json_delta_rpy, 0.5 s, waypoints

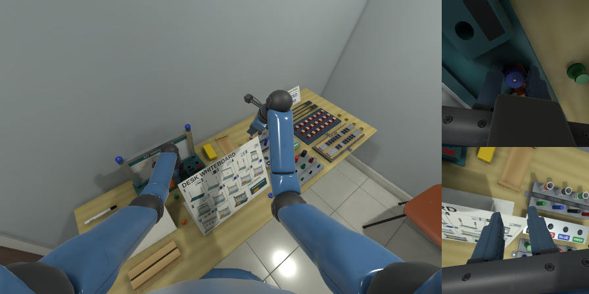R 659 -136 349, 38 20 -90, 82 -52 24, 33. L 602 224 39, 0 0 -100, -100 6 0, 33. Base. Head 0 52. Camera 106 0 918, 62 0 -78, 0 -100 0

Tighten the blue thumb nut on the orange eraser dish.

{"right": {"position": {"x": 0.1, "y": 0.0, "z": -0.1}}, "left": {"position": {"x": 3.1, "y": 0.9, "z": -0.4}, "rotation": {"roll": 0.0, "pitch": 0.1, "yaw": 27.2}}, "base": {"forward": 0.1, "left": -0.1, "turn_left": 0.0}, "head": {"pan": 0.1, "tilt": 0.1}}
